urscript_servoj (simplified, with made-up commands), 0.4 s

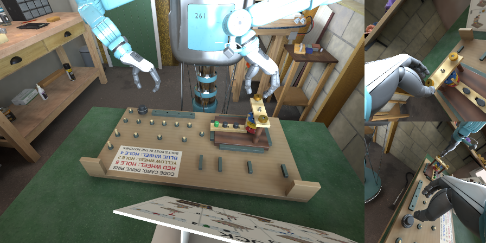R joints 71 62 -79 104 103 -55 -48, 436 -222 940, 0 0 -100, 18 98 0, 52, tips 15 13 124, 24 80 125, 7 80 125. L joints 98 21 -108 96 73 -106 152, 483 176 971, 1 0 -100, -21 -98 0, 36, tips 15 -21 124, 23 -72 125, 7 -72 125. Torso joints 343. Base. Camera 1029 8 1306, -74 -12 -66, -14 99 -3
right: servoj([1.2353, 1.0771, -1.3712, 1.8195, 1.7956, -0.9538, -0.8338])
right: rq_move(116)
right: set_thumb([0.015, 0.013, 0.124])
right: set_index([0.024, 0.080, 0.125])
right: set_middle([0.007, 0.080, 0.125])
left: servoj([1.7153, 0.3736, -1.8840, 1.6804, 1.2796, -1.8488, 2.6613])
left: rq_move(160)
left: set_thumb([0.015, -0.021, 0.124])
left: set_index([0.023, -0.072, 0.125])
left: set_middle([0.007, -0.072, 0.125])
set_torso([0.343])
set_base([0.000, 0.000, 0.0000])

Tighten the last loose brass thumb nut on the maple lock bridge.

right: servoj([1.2362, 1.0773, -1.3704, 1.8185, 1.7974, -0.9554, -0.8350])
right: set_thumb([0.015, 0.012, 0.124])
left: servoj([1.7354, 0.3780, -1.9490, 1.7068, 1.3038, -1.7985, 2.6904])
left: set_thumb([0.016, -0.021, 0.124])
left: set_index([0.024, -0.072, 0.125])
